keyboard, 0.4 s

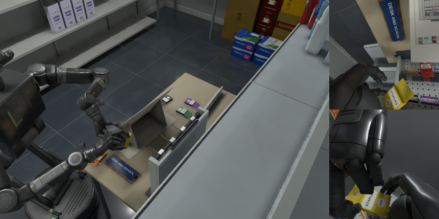R -179 960 735, 88 41 24, 28 -85 44, 45, tips 14 17 124, 23 77 125, 6 77 125, -10 43 56, -22 41 51. L -219 973 784, 91 8 -41, 27 -85 44, 64, tips 15 -7 124, 24 -86 125, 7 -86 126, -10 -40 66, -21 -39 60. Base. Camera 1279, 0 71 70, 100 0 0

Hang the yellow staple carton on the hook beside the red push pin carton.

R> w2 x15
